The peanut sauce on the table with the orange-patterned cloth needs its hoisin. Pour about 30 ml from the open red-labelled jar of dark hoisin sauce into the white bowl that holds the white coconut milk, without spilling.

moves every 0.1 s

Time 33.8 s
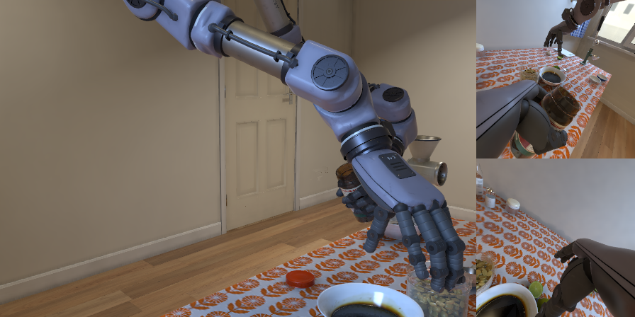C510 R552556380500600500556500417096t515488623i526605624m505606625r484606622l460602603e470465421 L552561469424565497482484597025t515479623i522437625m505441625r487432622l466424609e535490545

L458498471495488508500
L458499470495488508500
L459500469494489508500
L459500469494489507500
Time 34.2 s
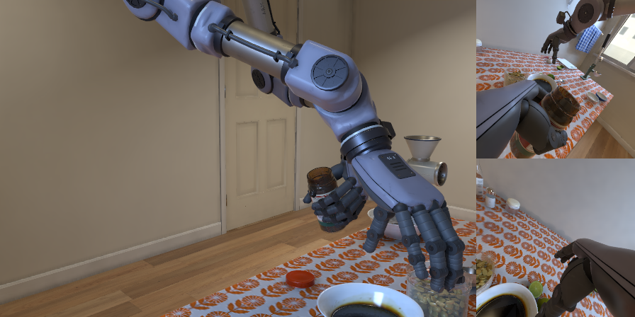C510 R552556380500600500556500417096t515488623i526605624m505606625r484606622l460602603e470465421 L536560457419556481469488594025t515479623i522437625m505441625r487432622l466424609e521496544

L459501469494489507500
L458502469493489507500
L459503469493489507500
L461504469493489506500
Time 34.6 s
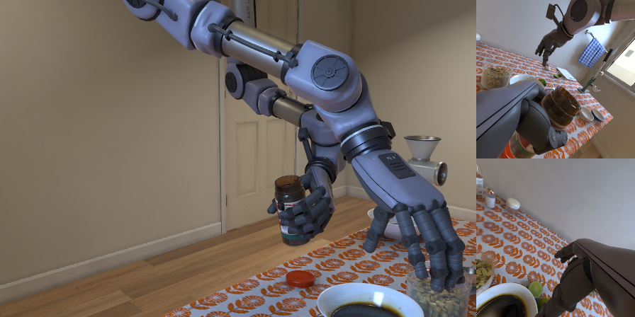C510 R552556380500600500556500417096t515488623i526605624m505606625r484606622l460602603e469465421 L516561440419543460453493588025t515479623i522437625m505441625r487432622l466424609e503500539

L460506467492489506500
L460507468492490506500
L461509468491491506500
L463512469491491506500
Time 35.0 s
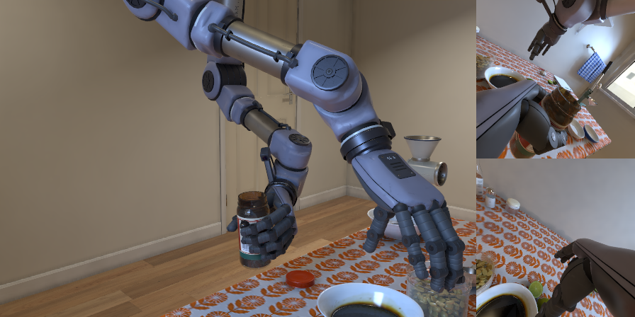C510 R552556380500600500556500417096t515488623i526605624m505606625r484606622l460602603e470465421 L498564425422528443441499581025t515479623i522437625m505441625r487432622l466424609e489502528

L473518475493493505500
L481524483495495503500
L492526492
L498524498
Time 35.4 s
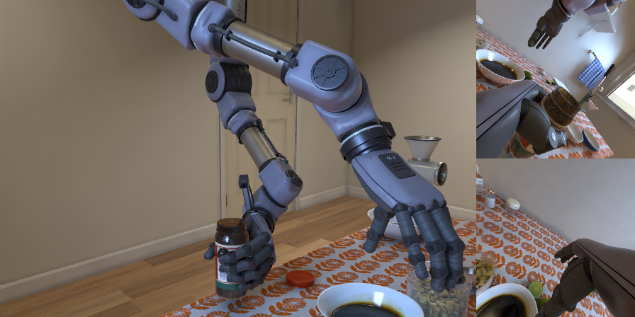C510 R552556379500600500556500417096t515488623i526605624m505606625r484606622l460602603e469465421 L491574419425521437436502577025t515479623i522437625m505441625r487432622l466424609e492503516

L501518501500500500500
L502511501
L501505500
hold
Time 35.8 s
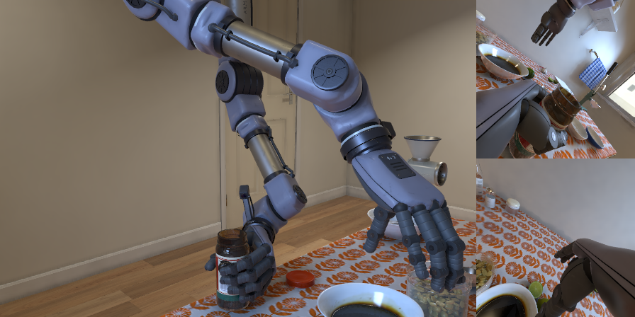C510 R552556379500600500556500417096t515488623i526605624m505606625r484606622l460602603e469465421 L491578419425521437436502576025t515479623i522437625m505441625r487432621l466424609e499502509

hold
hold
hold
hold
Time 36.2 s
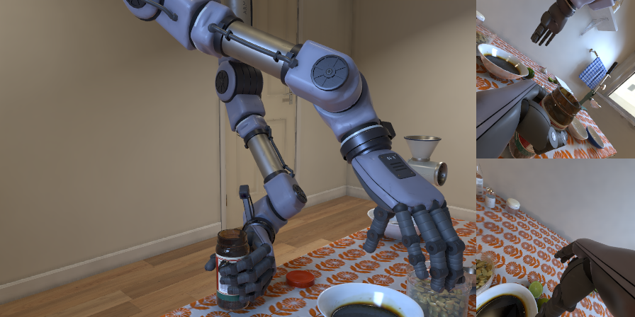C510 R552556380500600500556500417096t515488623i526605624m505606625r484606622l460602603e469465421 L491578419425521437436502577025t516479623i522437625m505441625r487432621l466425609e499502509

hold
hold
hold
hold
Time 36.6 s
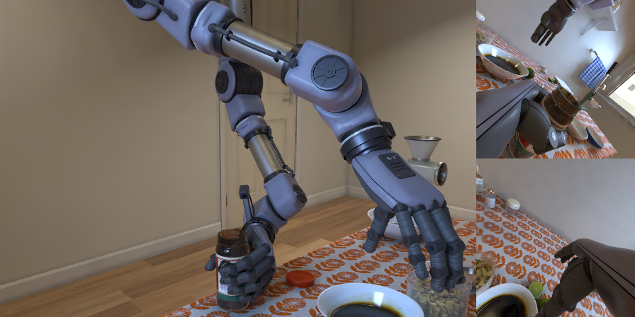C510 R552556379500600500556500417096t515488623i526605624m505606625r484606622l460602603e469465421 L491578419425521437436502577025t516479623i522437625m505441625r487432621l466425609e499502509

hold
Lt502473493i499517495m500506497r500502499l500502501
Lt501488498i500502499m500494500r499494501l499496501
Lt500508502i502484501m500478501r499486501l498490501
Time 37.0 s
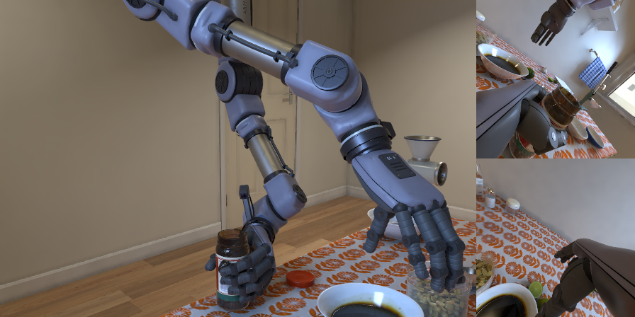C510 R552556380500600500556500417096t515488623i526605624m505606625r484606622l460602603e469465421 L491578419425521437436502577026t516478623i522436625m505440625r487431622l466423610e498502509

Lt499518502i502477501m500474501r498480500l498489500
Lt499520501i502478500m500478500
Lt499515500i502484499m500486499r499490499l499495499
Lt500505499i501493499
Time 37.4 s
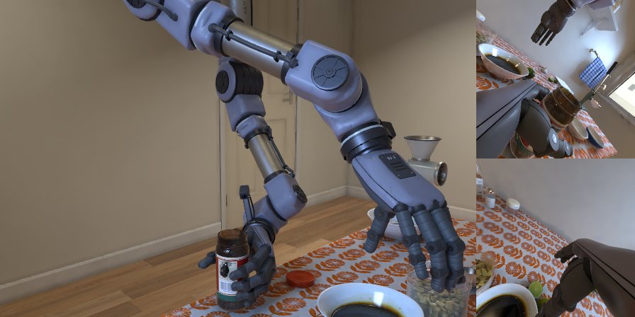C510 R552556379500600500556500417096t515488623i526605624m505606625r484606622l460602603e469465421 L491578419425521437436502577073t515498624i524410626m505411625r485410622l463412609e499502509

Li500498500
Lt500499500m500499500
hold
hold
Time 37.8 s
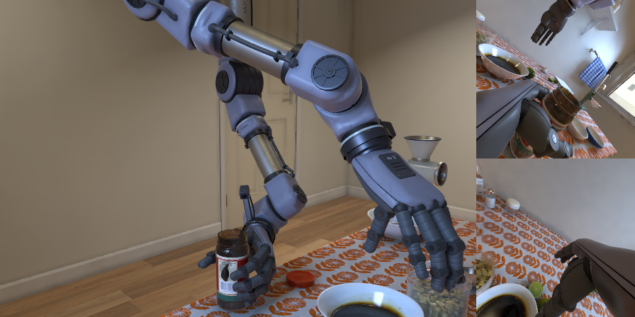C510 R552556379500600500556500417096t515488623i526605624m505606625r484606622l460602603e469465421 L491578419425521437436502577074t515498624i524409626m505409625r485409621l463412609e499502509

hold
hold
hold
hold
